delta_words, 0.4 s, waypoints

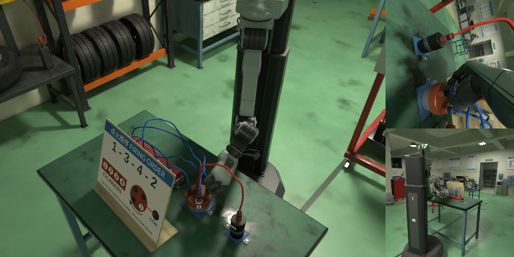R 56 1011 848, -55 83 11, -24 -3 -97, 0, tips 11 44 146, 27 68 148, 8 54 76, -14 51 68. Base. Camera 1920, -1 64 77, 100 1 0

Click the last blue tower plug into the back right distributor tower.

R left 8 down 16 away 6 tipaway 1t512523491i499478491m500499501r500500500 B500500500
